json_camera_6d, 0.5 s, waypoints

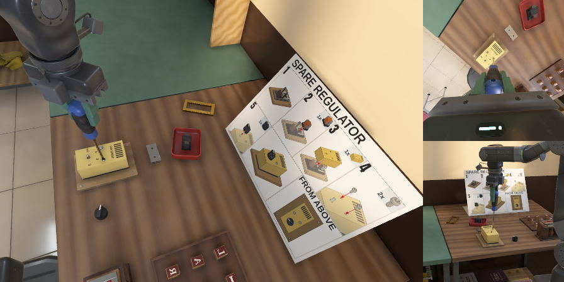R -249 -49 486, -12 58 81, 95 30 -7, 32. Camera 1363, 12 -58 -81
{"arm": {"position": [-0.249, -0.049, 0.486], "rotation": [0.286, -0.760, 0.584, 0.950, 0.302, -0.072], "gripper": 0.032}}

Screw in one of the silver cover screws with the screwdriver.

{"arm": {"position": [-0.248, -0.052, 0.481], "rotation": [-0.124, -0.816, 0.564, 0.984, -0.030, 0.173], "gripper": 0.022}}
